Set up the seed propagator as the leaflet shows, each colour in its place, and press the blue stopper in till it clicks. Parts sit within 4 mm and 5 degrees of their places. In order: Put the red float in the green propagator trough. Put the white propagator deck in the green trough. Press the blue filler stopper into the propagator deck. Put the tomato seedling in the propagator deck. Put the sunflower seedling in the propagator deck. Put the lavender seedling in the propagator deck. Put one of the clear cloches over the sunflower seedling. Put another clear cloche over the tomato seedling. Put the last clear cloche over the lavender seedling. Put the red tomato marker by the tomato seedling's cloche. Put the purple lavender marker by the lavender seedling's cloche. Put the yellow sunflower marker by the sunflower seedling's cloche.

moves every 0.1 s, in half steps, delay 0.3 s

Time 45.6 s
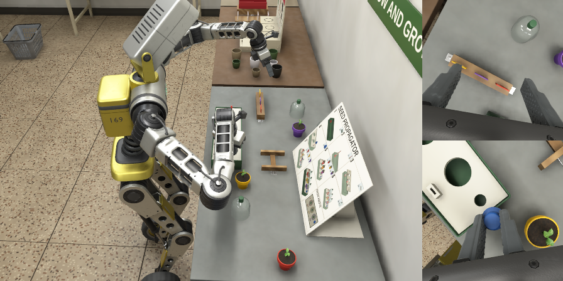C541 R521741510514595527589500454020e505701425 L565713614537593508522500402079e483680642

R499512502
hold
R500500500
hold
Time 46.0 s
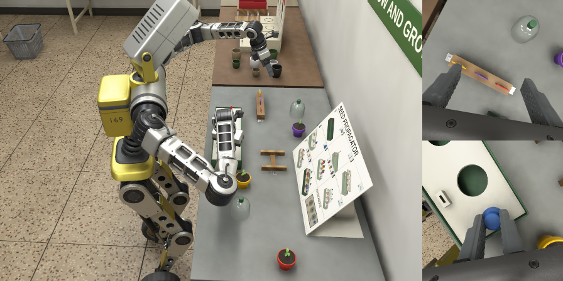C541 R519746517512595528592500461020e508705430 L565713614537593508522500402079e483680642

hold
R502508501
R502514501499500502500
R502518501
R500518500
R500516500
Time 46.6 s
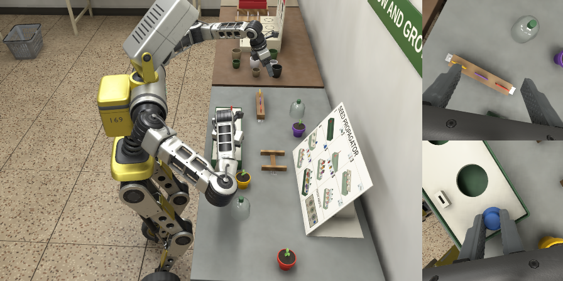C541 R520747517512595528592500460020e508706430 L565713614537593508522500402079e483680642

R500516500
R501516503
R499514502
R499518502
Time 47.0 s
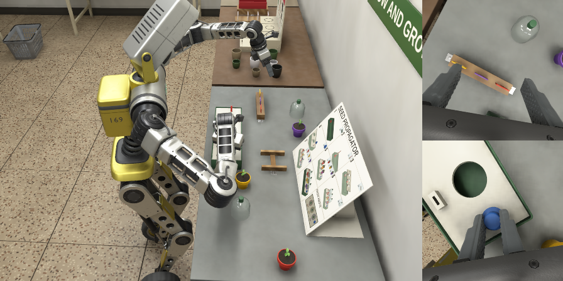C541 R520751517511595528592501460020e507708430 L565713614537593508522500402079e483680642

R500522500
R500518500
R498512499
R498506499
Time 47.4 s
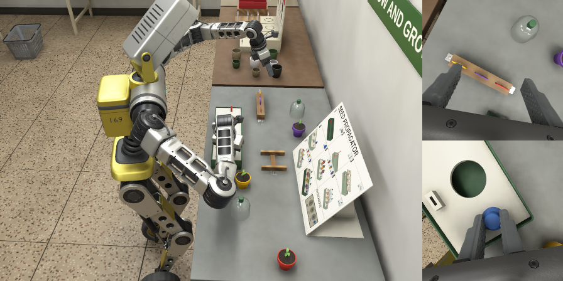C541 R520752517512595528592500460020e507708430 L565713613537593508522500402079e483680642

R498502499
R498500499
hold
hold
